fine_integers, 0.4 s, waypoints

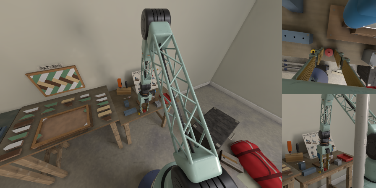R 707 -60 25, 0 0 -100, 15 -99 0, 51. Base. Head -18 41. Camera 60 184 867, 72 -23 -66, -30 -95 0
70678,-5955,2467,31323,2317,13,5078,0,0,0,-3097,7189

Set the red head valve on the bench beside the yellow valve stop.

70680,-5955,4796,31325,2305,0,5912,-3,14,0,-3110,7186
